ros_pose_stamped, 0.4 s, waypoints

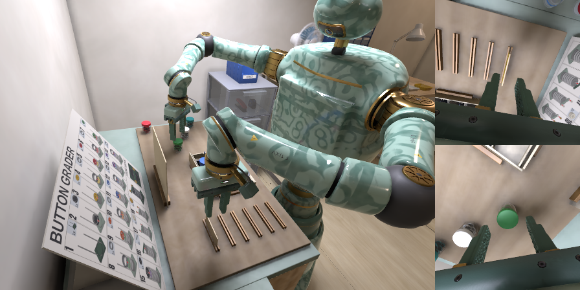R 481 -259 90, 1 0 -100, 76 65 1, 58. L 531 157 130, 0 0 -100, 100 -7 0, 26. Base. Camera 729 470 552, -42 -72 -55, -89 45 9
right_pose: {position: {x: 0.4814, y: -0.2589, z: 0.0899}, orientation: {x: 0.416, y: 0.909, z: 0.002, w: 0.003}}
right_gripper: {position: 0.0578}
left_pose: {position: {x: 0.5314, y: 0.1571, z: 0.1295}, orientation: {x: -0.732, y: -0.681, z: -0.001, w: 0.000}}
left_gripper: {position: 0.0257}
base: {forward: 0.0000, left: 0.0000, turn_left: 0.000}

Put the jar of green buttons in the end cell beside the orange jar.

right_pose: {position: {x: 0.4814, y: -0.2591, z: 0.0610}, orientation: {x: 0.416, y: 0.909, z: 0.003, w: 0.002}}
right_gripper: {position: 0.0488}
left_pose: {position: {x: 0.5314, y: 0.1570, z: 0.1295}, orientation: {x: -0.732, y: -0.681, z: -0.001, w: 0.000}}
